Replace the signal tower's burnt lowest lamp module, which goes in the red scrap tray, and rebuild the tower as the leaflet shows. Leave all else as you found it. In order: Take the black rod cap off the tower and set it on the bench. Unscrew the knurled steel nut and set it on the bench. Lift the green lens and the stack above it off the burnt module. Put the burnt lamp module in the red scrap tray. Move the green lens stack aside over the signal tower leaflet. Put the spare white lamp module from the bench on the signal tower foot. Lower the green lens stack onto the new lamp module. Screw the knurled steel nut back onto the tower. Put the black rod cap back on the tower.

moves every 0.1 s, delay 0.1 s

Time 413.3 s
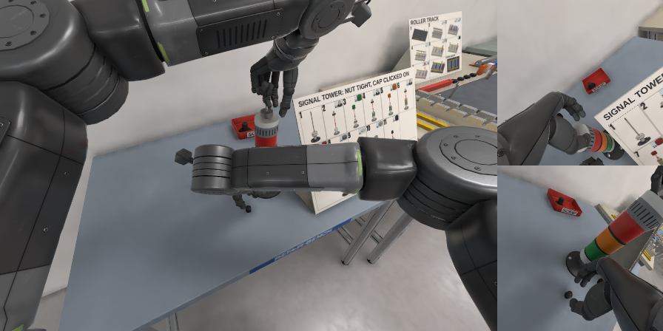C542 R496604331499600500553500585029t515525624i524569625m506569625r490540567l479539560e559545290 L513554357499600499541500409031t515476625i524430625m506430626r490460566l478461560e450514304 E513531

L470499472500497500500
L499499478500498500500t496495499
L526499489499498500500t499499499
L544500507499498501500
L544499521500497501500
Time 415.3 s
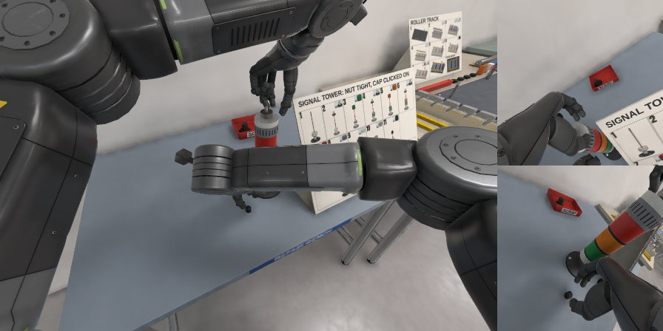C542 R496604331499600500553500585029t515525624i524569625m506569625r490540567l479539560e558545290 L513554358499600500555500416032t515477624i524430625m506430626r490460566l478461560e455513303 E513531

L475499469500498500500t496497500e472484490
L503499478500498501500t498496500e502487491
L527498493499497501500t500499500e529495496
L542500513499497501500
L538499525
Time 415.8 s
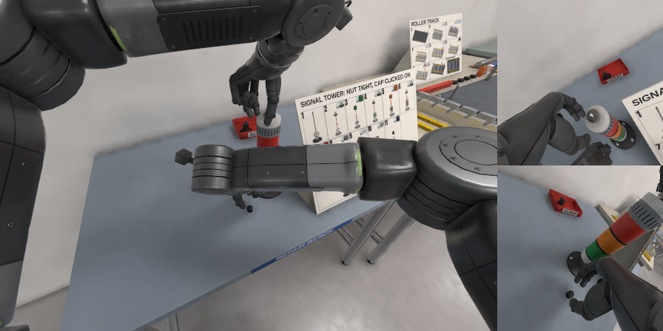C542 R496604331500600500553500585029t515525624i524569625m506569625r490540567l479539560e560546290 L507553348500600500558500419032t515477624i524430626m506430626r490460566l478461560e448508301 E513531

L515501516
L490501500t500498500i500504499m501503498
L479499493t500492500i500507500m500500499
L487498494t500492500i500508500m500501500
Lt501493498i500503499m500506499r500500499l501500499
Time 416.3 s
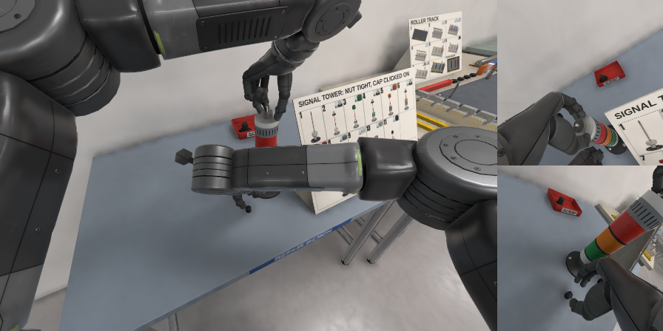C542 R496604331499600500553500585029t515525624i524569625m506569625r490540567l479539560e559546290 L510554353500600500560500420029t515474624i524432625m506428625r490460566l478461560e452510302 E513531

Lt502483494i499508497m500512497r500500497l501500497
L501500500500499500500t503472488i498514495m499516494
Lt504471488i498515495m499513495r500500497
Lt505471488i497516495m499513495r500500497l500500498
L500498500t505471488i497516495l500500498
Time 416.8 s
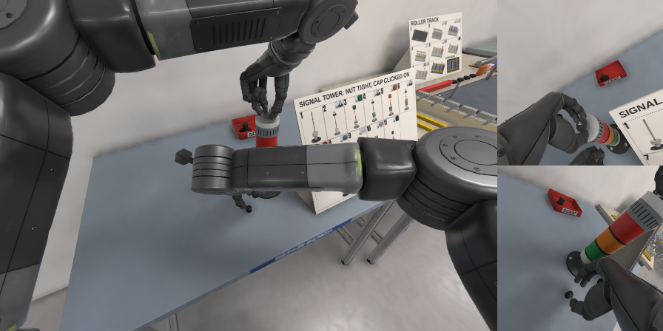C542 R496604331499600500553500585029t515525624i524569625m506569625r490540567l479539560e559546290 L510554353500600500560500420019t514469623i524435625m506435624r490460563l479460557e452510302 E513531

Lr500500497l501500498
L500498499500512500500r500500497l501499498
L499499499500534500500e467500501
L499499499500553500500r500499498l500500498
L500499499500561500500r500499498l500500498
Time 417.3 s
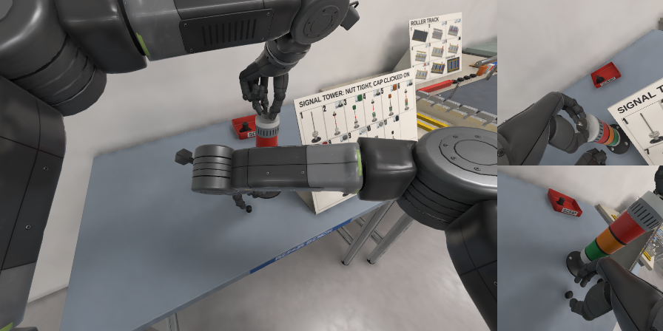C542 R496604331499600500553500585029t515525624i524569625m506569625r490540567l479539560e559546290 L510554353500600500545500411019t516469624i523435625m505436624r490460559l479460554e447510302 E513531

L500499499500562500500e449523506
L501499499500562499500
L501499499500561499500t498471488i498518494m501509497r499499499l500499499
L502499499500558500500e481532509
L502498498500557500500
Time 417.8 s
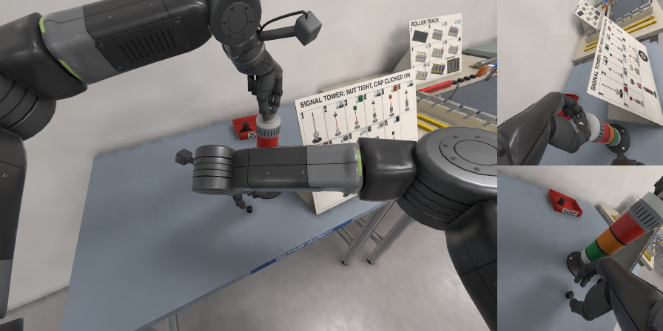C542 R496604331500600500553500585029t515525624i524569625m506569625r490540567l479539560e560546290 L510554353500600499447499415018t519469624i523434625m505438623r490459557l479459552e425521305 E513531

L502498498500558500500t497471488m500509496r500498499l500499499e512542518
L501498498500555499500
L501499497500543499500
L502499496501530500500t495471487
L501498496500523501500
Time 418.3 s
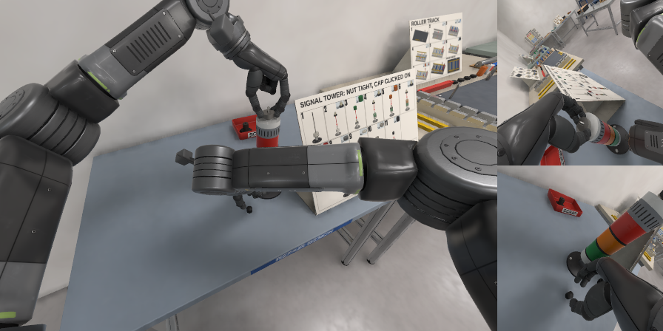C542 R497604331499600500553500585029t515525624i524569625m506569625r490540567l479539560e560546290 L510554354501600499401501487018t519469624i523434625m506438624r490457556l478458551e429536311 E513531

L501498496500522501500
L501498496500522501500t494471488
L501499498500500500500
Lt493472488
L500498498
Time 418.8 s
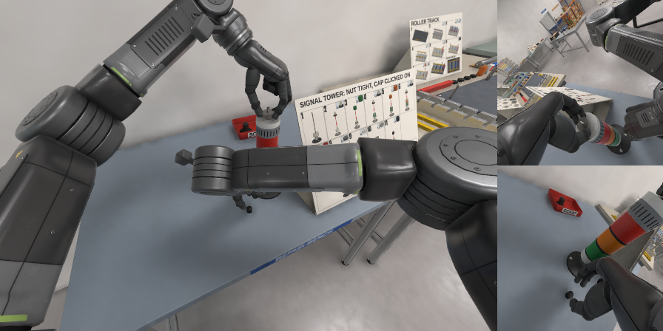C542 R496604331499600500553500585029t515525624i524569625m506569625r490540567l479539560e559546290 L510554354501600500401501516018t519469623i524434625m505438624r490457556l478458551e435538312 E513531

hold
hold
R501500499i500499500m500499500 Lt496474489i497517494
R501505498t500503500i500498500r500500499l500500499e501511501 Lt496487496i499508498m501504499
R502511498t500508499i499496499m500496499r500500498l500500498e502520502 Lt500501500i500501500m500500501
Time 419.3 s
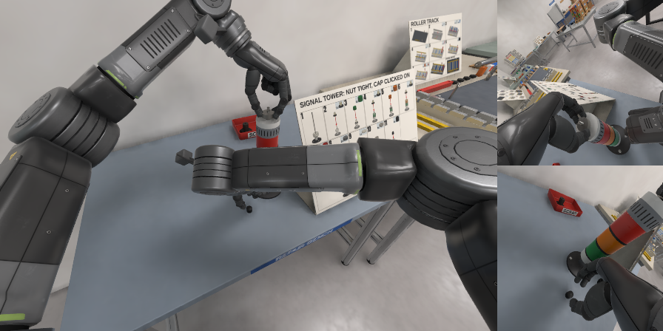C542 R496604331500600500553500585029t515525624i524569625m506569625r490540567l479539560e560546290 L510554354501600499400501509018t518469623i524434625m505437624r490457556l478458551e434538313 E513531

R502516498t500502500i500498500m500499500r500500499l501500500e502521501 Li500499500m500499500
R502517498e501516501 Lt499501500i500499500m500498500
R501515498i500501500r500500501l500500501e500514500 Lt499501500i500498500m500497500
R500513498i500501500e500515500 L500499498t499502500i500497500m500496500
R500506499e500510500 L501493498t498509500i499493500m500490500r500501502l500501501
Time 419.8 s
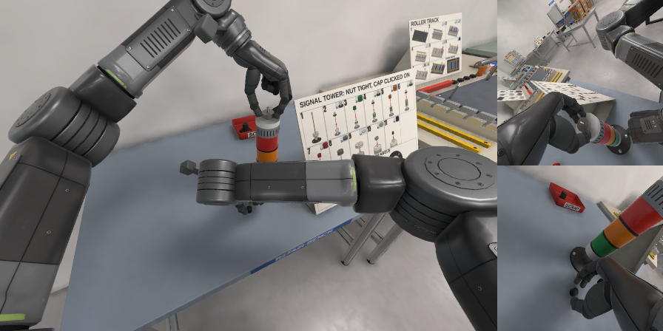C542 R497612331500600500553500585024t515528624i524566625m506567625r490540566l479539560e560554291 L510554354501600500400501509023t518472624i524431626m505435624r490457556l478458551e434538313 E513531

R501502499t500502500i500498500m500497500 L501488498i499495499m501490500r500502506l501502505
Rt500505500i500496500m500495500 L501477498i500498500m501494501r500502505l500502504
Ri500495500m500495500 L501469498t499502501m501499501r500501507l501502506
Rt500504500i500495500m500495500 L501471497r500501505
Rt500504500i500495500m500495500 L501480497t499500500r500501504l501501504
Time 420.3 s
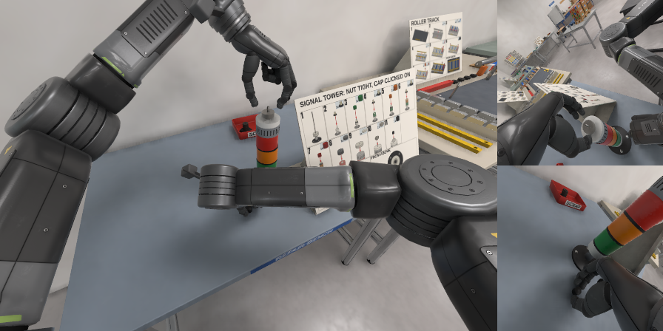C542 R497613331500600500553500585017t515531624i524563625m506563625r490540566l478539560e560556290 L510546354501600500400501509040t516480624i524426626m506425625r490459561l478460555e437534312 E513531

Rt500504500i500495500m500495500 L501490498r500500502
Rt500504500i500495500m500495500 Lr500500501
Rt500501500i500499500m500499500
R500499499t501507498i499497499m500497498r500500499l501500499
Rt501513496i499495498m500495497r500500497l501500497
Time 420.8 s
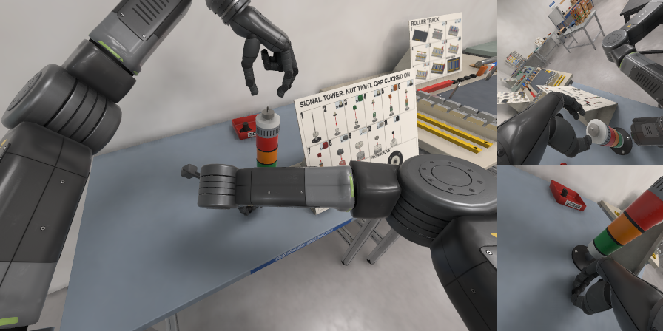C542 R497613331500600500553500585010t515533625i524558626m506558626r490540566l478539560e560556291 L510541353501600500400501509039t515480624i524426626m506426625r490460566l479461559e439531311 E513531

Rt502516494i498493497m499493496
Rr500500497
Rt501515495i498492497m499492497r500500497l501500497
Ri499491497
Rr500500497
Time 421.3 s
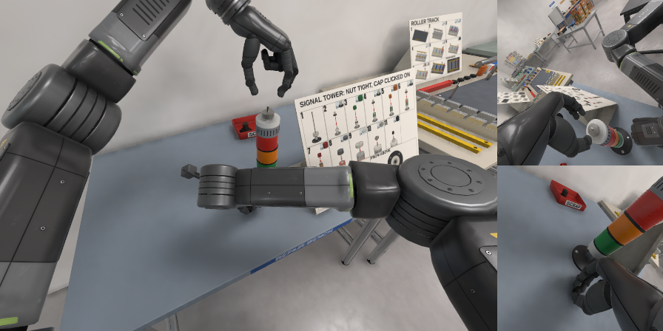C542 R497613331500600500553500585006t516536624i523558625m505557625r490540562l479539556e560556291 L510541353501600500400501509039t515480624i524426626m506426625r490460566l479461559e439531311 E513531

Rr500500497l500500498 L500498498
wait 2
Rr500501498l500501498
hold
R501495499 L499499500500499500500t500505501i499494500m500495500e499496499
R501487499r499501499l500501499 L495498503500496500500t500510501i499489500m500490500e495497498
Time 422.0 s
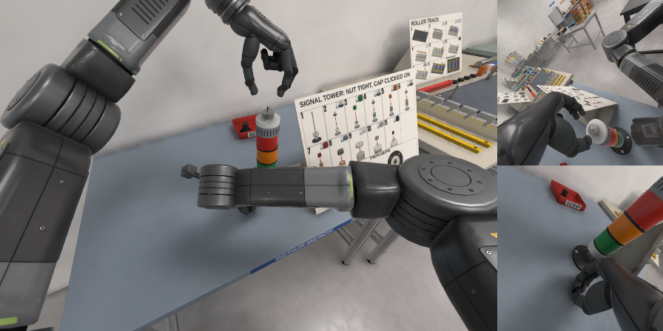C542 R497613331500600500553500585006t515536624i524557625m505556625r491541557l479540552e560556291 L509541353501600500400501509039t515480624i524426626m506426625r490460566l479461559e439531311 E513531

R501473499500499500500 L488497507500491500500t500510500
R501458500500498500500 L481497512500486500500
R502447501500495500500t500515495r500502499l500501500 L474497517500482500500
R503442502500492500500e508459495 L471496519501481500500m500499500
R503440503500491500500e509455492 L471496520501480501500
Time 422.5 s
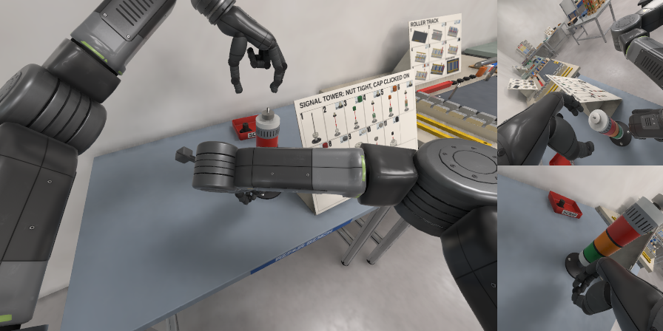C542 R497599331500600500551500586006t515536624i524557625m505556625r490542556l478541551e561548290 L502541358501600499400501492060t515491624i523416626m506416625r490460566l479461559e433530310 E513531

R504439503500490500500e508450488 L472496519500480501500
R504439503500490500500e508457487 L472495519500480500500
R504440503500490500500 L471495519500480500500
R503441503500490500500 L470496520500480500500e488496494
R503439503501490500500 L471495520501480500500
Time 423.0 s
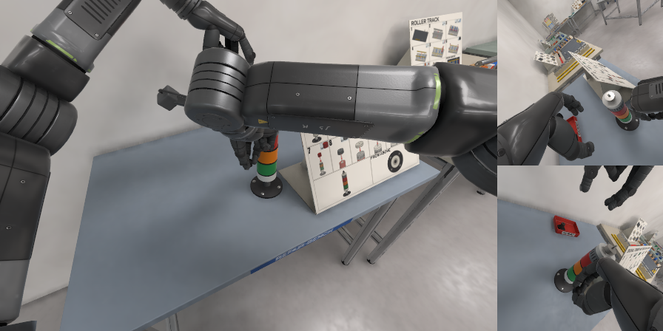C542 R498570333500600500536500593006t515536624i524557625m505557625r490543556l478542551e565526285 L488539368500600500409500460060t515491624i523416626m506416625r490460566l479461559e424529308 E513531

R506440505501489500500 L471495519501480501500
R509445510500488500500 L471497519500480501500
R515455522500485501500 L471496521500480500500
R521471533500482501500 L471496521501480500500
R525489538500482500500 L472495519501480501500
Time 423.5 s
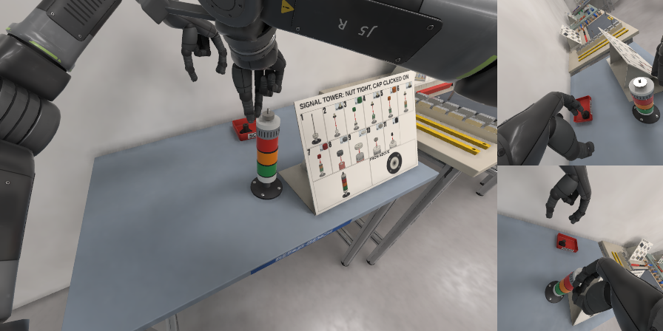C542 R502544339500600500516500599006t515536624i524557625m505557625r490543556l478542551e567517280 L473538380501600499428500431060t515491624i523416626m506416625r490460566l479461559e420528306 E513531

R523503534501485500500 L473495518500481501500
R516511523501490500500 L477496515500484500500
R509516512501495500500 L483497510500488500500
R504513504501498500500 L490497505501493501500
R501507499 L496497501501497501500
